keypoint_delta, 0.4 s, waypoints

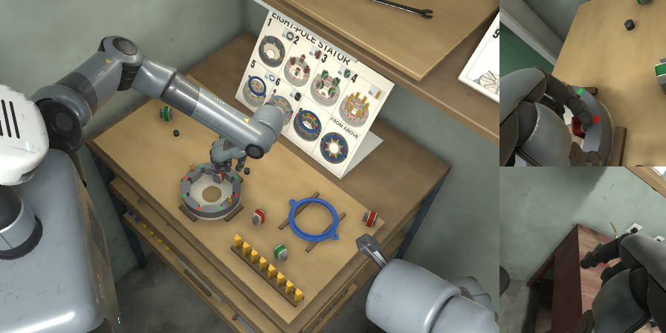R 252 706 240, 0 100 0, 95 0 31, 71, tips 17 -13 122, 29 105 124, 6 44 75, -13 40 67. L -61 1127 790, 4 100 -1, 100 -4 -6, 18, tips 17 -22 123, 26 -70 125, 6 -44 75, -13 -40 67. Base. Camera 1200, 0 82 57, 100 1 0

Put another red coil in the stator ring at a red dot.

R500500500t500500500i500500500m500500500r500500500 L529468444507500493486500508t500508500i500493500m500500499r500500499 B500500500
